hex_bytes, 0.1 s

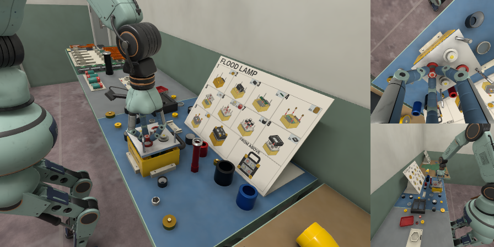R -92 345 473, 1 100 0, 63 -1 78, 15, tips 0 -15 146, 13 8 146, -14 8 146. Base. Camera 459, 3 53 84, 100 -5 0

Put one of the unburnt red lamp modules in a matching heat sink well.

7FF806821800800800FFF800800800800800800800800800800800800
